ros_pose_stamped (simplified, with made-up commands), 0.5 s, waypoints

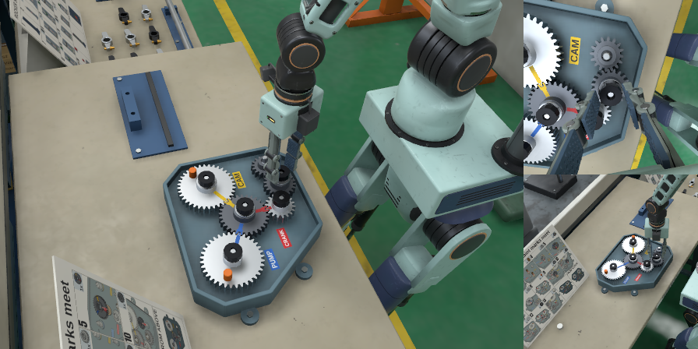R 299 -32 101, 0 0 -100, -91 -41 1, 38. Base. Camera 605 551 828, -27 -60 -75, -94 34 7
pose: {position: {x: 0.2986, y: -0.0319, z: 0.1013}, orientation: {x: 0.841, y: -0.541, z: -0.001, w: 0.003}}
gripper: {position: 0.0380}
base: {forward: 0.0000, left: 0.0000, turn_left: 0.000}

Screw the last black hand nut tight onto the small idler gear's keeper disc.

pose: {position: {x: 0.2986, y: -0.0318, z: 0.1014}, orientation: {x: 0.841, y: -0.541, z: 0.000, w: 0.002}}
gripper: {position: 0.0190}
